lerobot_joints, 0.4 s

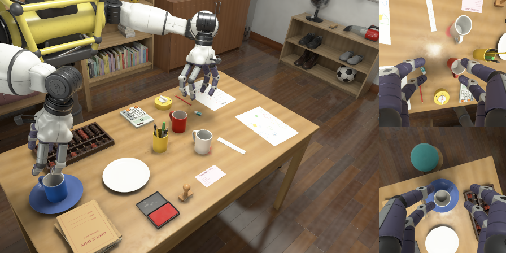R joints 112 31 -112 73 -78 104 53, 791 -437 201, -16 -30 -94, -95 30 6, 104, tips 29 -36 235, 29 93 234, -29 81 235, -29 -36 235. L joints 79 44 -57 94 -97 102 -44, 785 349 204, 17 -18 -97, -2 -98 17, 103, tips 29 65 234, 29 -64 234, -29 -64 234, -29 64 234. Torso joints 517. Camera 1669 -660 1020, -53 59 -61, 69 72 9
{"right_j1.pos": 111.9, "right_j2.pos": 31.3, "right_j3.pos": -112.3, "right_j4.pos": 72.8, "right_j5.pos": -78.0, "right_j6.pos": 103.7, "right_j7.pos": 53.2, "right_grip.pos": 52, "right_thumb_x.pos": 29.5, "right_thumb_y.pos": -36.3, "right_thumb_z.pos": 234.6, "right_index_x.pos": 29.5, "right_index_y.pos": 93.3, "right_index_z.pos": 234.2, "right_middle_x.pos": -29.5, "right_middle_y.pos": 80.9, "right_middle_z.pos": 234.7, "right_ring_x.pos": -29.5, "right_ring_y.pos": -36.4, "right_ring_z.pos": 234.7, "left_j1.pos": 79.4, "left_j2.pos": 44.1, "left_j3.pos": -57.1, "left_j4.pos": 93.8, "left_j5.pos": -96.7, "left_j6.pos": 101.5, "left_j7.pos": -44.3, "left_grip.pos": 51, "left_thumb_x.pos": 29.5, "left_thumb_y.pos": 64.8, "left_thumb_z.pos": 234.4, "left_index_x.pos": 29.5, "left_index_y.pos": -64.0, "left_index_z.pos": 234.2, "left_middle_x.pos": -29.5, "left_middle_y.pos": -64.0, "left_middle_z.pos": 234.2, "left_ring_x.pos": -29.5, "left_ring_y.pos": 64.2, "left_ring_z.pos": 234.3, "t1.pos": 517.0}

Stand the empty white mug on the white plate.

{"right_j1.pos": 111.9, "right_j2.pos": 31.4, "right_j3.pos": -112.3, "right_j4.pos": 72.9, "right_j5.pos": -78.0, "right_j6.pos": 103.6, "right_j7.pos": 53.2, "right_grip.pos": 52, "right_thumb_x.pos": 29.5, "right_thumb_y.pos": -36.2, "right_thumb_z.pos": 234.7, "right_index_x.pos": 29.5, "right_index_y.pos": 93.1, "right_index_z.pos": 234.2, "right_middle_x.pos": -29.5, "right_middle_y.pos": 80.6, "right_middle_z.pos": 234.0, "right_ring_x.pos": -29.5, "right_ring_y.pos": -36.3, "right_ring_z.pos": 234.8, "left_j1.pos": 80.1, "left_j2.pos": 36.1, "left_j3.pos": -59.1, "left_j4.pos": 83.2, "left_j5.pos": -102.3, "left_j6.pos": 95.4, "left_j7.pos": -47.3, "left_grip.pos": 51, "left_thumb_x.pos": 29.5, "left_thumb_y.pos": 65.1, "left_thumb_z.pos": 234.4, "left_index_x.pos": 29.5, "left_index_y.pos": -64.5, "left_index_z.pos": 234.3, "left_middle_x.pos": -29.5, "left_middle_y.pos": -64.5, "left_middle_z.pos": 234.3, "left_ring_x.pos": -29.5, "left_ring_y.pos": 64.7, "left_ring_z.pos": 234.3, "t1.pos": 517.0}
